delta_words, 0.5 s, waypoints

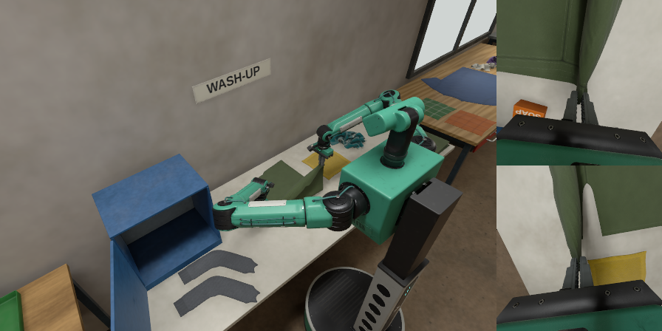R 335 1101 1253, 0 100 0, -59 0 81, 4. L -27 1205 996, 0 100 0, 58 0 -82, 8. Base. Camera 1326, -5 65 75, 100 8 0

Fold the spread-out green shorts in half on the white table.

R right 0 cw 1 close 3 L right 1 up 1 tipaway 0 close 4 B500500500
